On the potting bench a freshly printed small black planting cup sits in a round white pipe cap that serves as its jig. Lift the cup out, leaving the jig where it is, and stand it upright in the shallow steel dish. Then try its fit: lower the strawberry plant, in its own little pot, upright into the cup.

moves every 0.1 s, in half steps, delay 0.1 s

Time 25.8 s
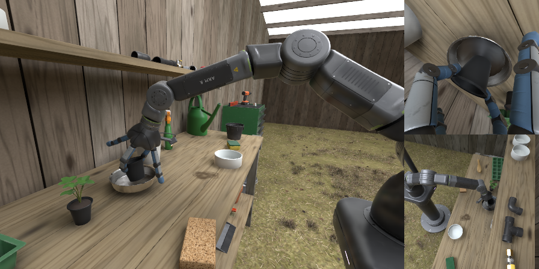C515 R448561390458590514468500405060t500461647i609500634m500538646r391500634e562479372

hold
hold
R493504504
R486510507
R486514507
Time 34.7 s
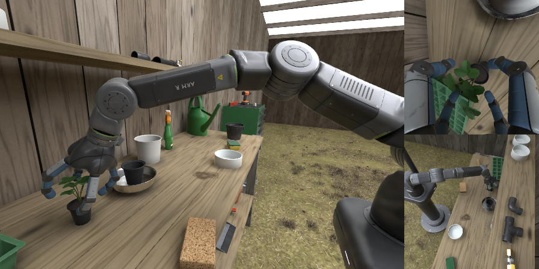C515 R432561347454589504557533424085t500449646i550500646m500550646r451500646e550488360

Rt500512500i489500500m500489500r511500500
Rt500512500i488500500m500488500r512500500
Rt500512500i488500500m500488500r512500500
Rt500512500i489500500m500488500r511500500
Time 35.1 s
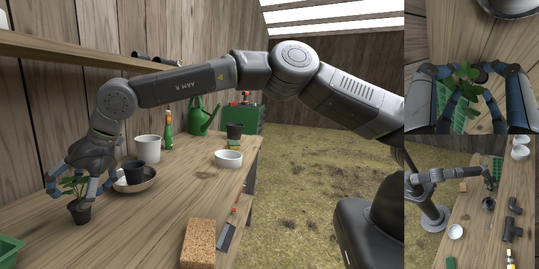C515 R432561347454589504557533424063t500461647i539500646m500540647r462500646e550488360

Rt500503500i489500500m500488500r499500500
Rt500496500i488500500m500488500
Rt500502500i497500500m500499500r502500500
Rt500509498i498500498m500497498r509500498
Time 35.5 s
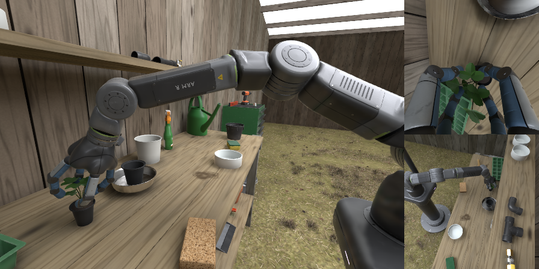C515 R432561347454589504557533424046t500467647i527500647m500528647r466500647e550488360

Ri500499498r510500498
Ri499499498r507499498
Rt500504499i497498499m500495498
hold
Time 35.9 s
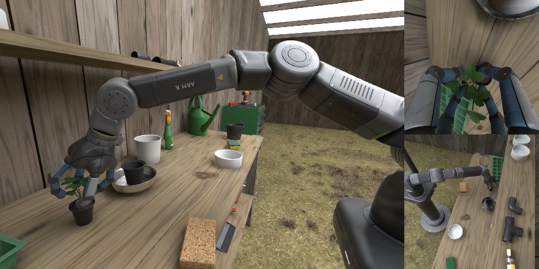C515 R432561347454589504557533424042t500471646i527500646m500529647r469501646e550488360

hold
hold
hold
Rt500503499i497501499m499494498r505500499
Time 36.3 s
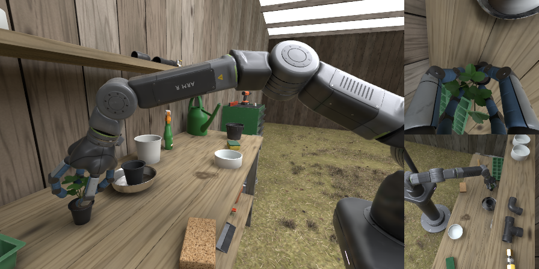C515 R432561347454589504557533424039t500473646i526499646m501528646r472500645e550488360

Ri497501499
hold
Ri497501499
Rm500494498
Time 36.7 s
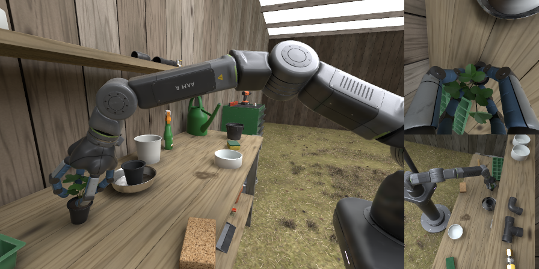C515 R432561347454589504557533424037t500474646i525499646m500528646r474499645e550488360

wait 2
R500486500i497502499
R500470500
R500448500
R501432502
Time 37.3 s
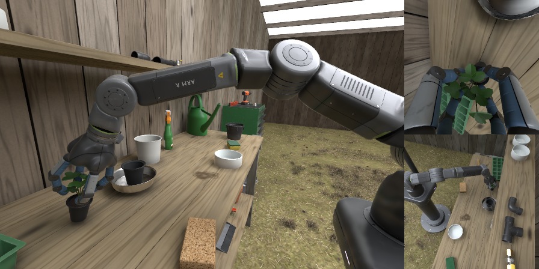C515 R432558347454589504557533425037t500474645i525500645m500527646r474499645e550488360

R503410505499504498500r503501499
R505398515500508496500
R514402540499512494500
R524418564498516492500
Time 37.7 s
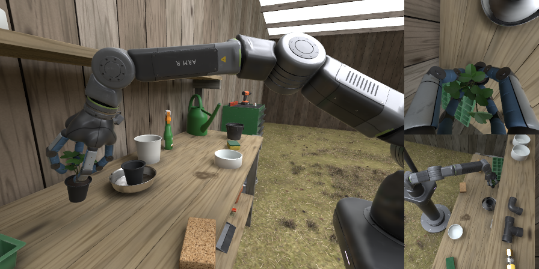C515 R433544349455589505555532423037t500474645i525500645m500528646r474500645e551485359

R533444591497518490500
R538470606497520490500
R540488614496520488500t500501500
R541496616499518489500
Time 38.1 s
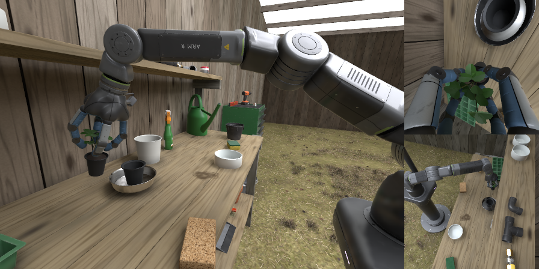C515 R438536363460591508549528417037t500474645i525500645m500528646r474500645e554482361

R538500611499516489500
R536502603498514492500
R533506591499512494500
R527510576500508496500
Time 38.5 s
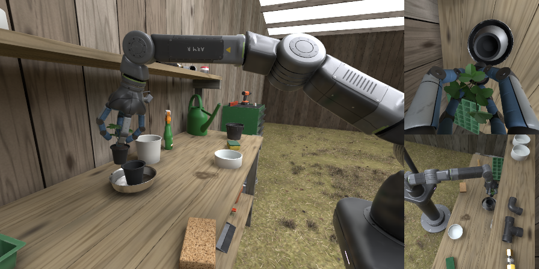C515 R443535379466593510543525413037t500474646i525500645m500527646r474500645e556483367

R521516554m501494498
R515520537
R508516521
Rm500494498
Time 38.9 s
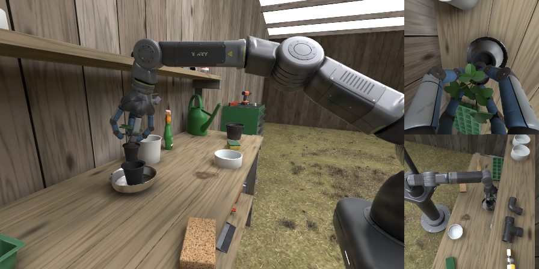C515 R448538390468594511541524412037t500474646i525500645m501527646r474500645e558483371

hold
hold
R500508500
R501516502497500499500
R500528504494500496500
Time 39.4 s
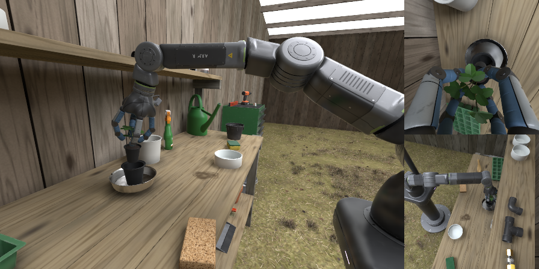C515 R448539390468594511541524412037t500474646i525500645m501527646r474500645e559484372

R498536505493500495500
R496542504492500493500
R496544504r503500499
R497546504496500496500
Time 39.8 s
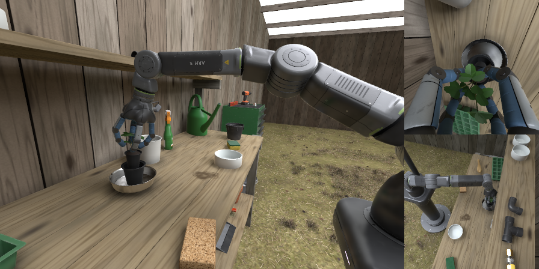C515 R448544391470595508541520411037t500474646i525500645m501527646r474500645e557487373

R498546501
R500540500
R500536500
R500530500
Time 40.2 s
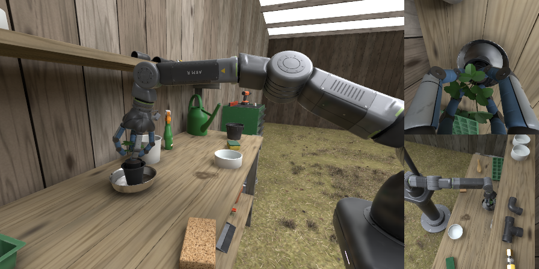C515 R447552391472596506542518411037t500474646i525500645m501527646r474500645e555491374

R500526500
R500520500
R500514500
R500508500
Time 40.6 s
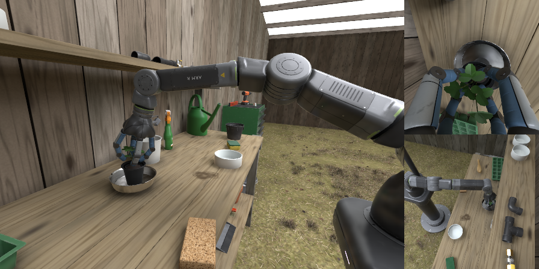C515 R447557391472596506542518411037t500474646i525500645m501527646r474500645e555492375

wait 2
Ri499501500m500497499r501500500
R500500500499500498500t500501500i501500500m501500500r500501500
R500496500500500496500t500499500m500501500r499500500
R500494500499500494500
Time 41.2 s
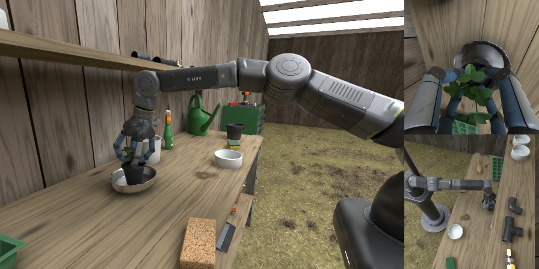C515 R447557391472596506542518411037t500474646i525500646m500527646r474499645e555492375

R500492500499500494500i501500500m500501500r499500500
R500492500499500494500i500499500m500499500
R498490501499500494500t500494500i506500500m500505500r494500500
Rt500488501i512500501m500513500r487500501
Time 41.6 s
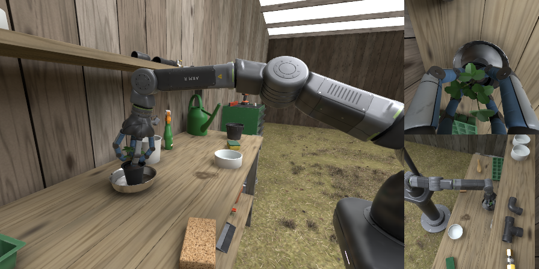C515 R447557391475597505542516411040t500473646i527500646m501529646r473500645e553494373

R500492500t500483501i518500501m499521499r482500501
R501494502t500481501i520500501m499520500r480500501
R500490500t500481500i521500500m499518500r480500500
R500488500t500485500i516500500m500513500r484500500
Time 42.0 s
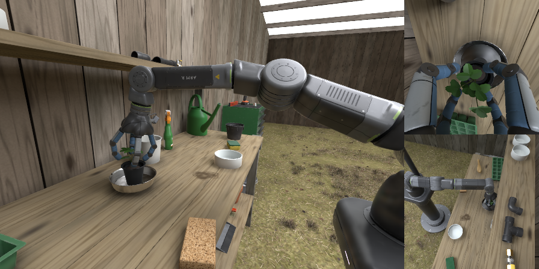C515 R447555391477597505542515411074t500456647i542500647m500547646r457500647e552496371

R500478500m500508500
R502468499i505500500
R504450498
R507432496
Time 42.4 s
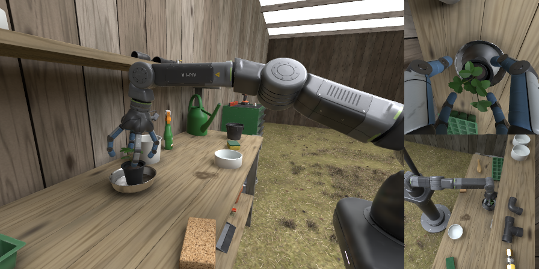C515 R447552391477597505543515411101t500442647i558500647m500559647r442500647e551495371

R515418495503500505500
R521408492506500508500
R525412492507500510500
R526424489506500508500
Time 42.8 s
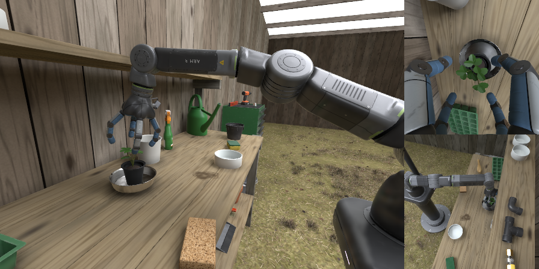C515 R449542391476597506542516411101t500441647i559500647m500559647r441500647e554489370

R523440493505500506500
R520452495
R513470495
hold
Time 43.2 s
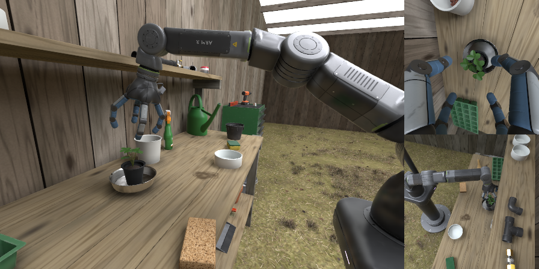C515 R453529389471595510541521412101t500441647i559500647m500559647r441500647e561480371

hold
R500500500
hold
hold
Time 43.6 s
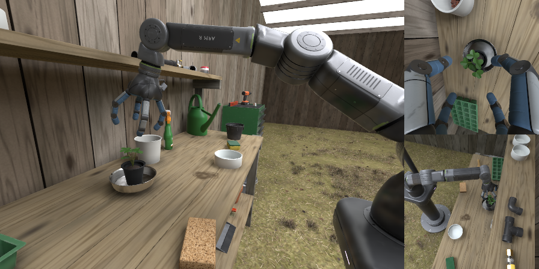C515 R454527389471595510541522412101t500441647i559500647m500559647r441500647e562479371

hold
hold
hold
hold
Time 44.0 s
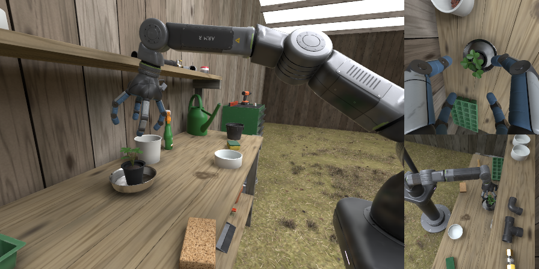C515 R454527389471595510541522412101t500441647i559500647m500559647r441500647e562479371

hold
hold
hold
hold
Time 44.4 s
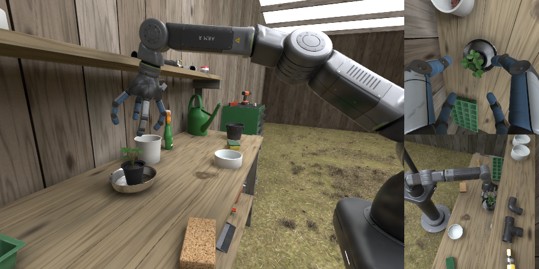C515 R454527389471595510541522412101t500441647i559500647m500559647r441500647e562479371

done
